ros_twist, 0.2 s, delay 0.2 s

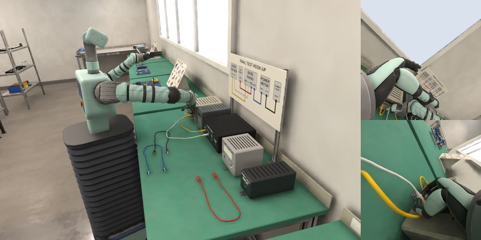R 596 -54 887, 23 -4 -97, 20 98 1, 0, tips 17 32 89, 15 50 91, 5 37 54. L 465 196 1312, -2 -98 18, -100 2 3, 81, tips 13 10 103, 18 -89 104, 3 -89 105. Base. Camera -135 -1375 1553, 40 82 -42, 88 -46 -7

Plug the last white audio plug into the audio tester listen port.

right_twist: {linear: {x: 0.009, y: -0.004, z: 0.005}, angular: {x: 0.00, y: 0.00, z: 0.00}}
right_gripper: {position: 0.001}
right_thumb: {thumb_x: 0.000, thumb_y: 0.000, thumb_z: 0.000}
right_index: {index_x: 0.000, index_y: 0.000, index_z: 0.000}
right_middle: {middle_x: 0.000, middle_y: 0.000, middle_z: 0.000}
left_twist: {linear: {x: 0.002, y: -0.001, z: -0.001}, angular: {x: 0.00, y: 0.00, z: 0.00}}
left_gripper: {position: 0.081}
left_thumb: {thumb_x: 0.000, thumb_y: 0.000, thumb_z: 0.000}
left_index: {index_x: 0.000, index_y: 0.000, index_z: 0.000}
left_middle: {middle_x: 0.000, middle_y: 0.000, middle_z: 0.000}
cmd_vel: {linear: {x: 0.000, y: 0.000}, angular: {z: 0.00}}
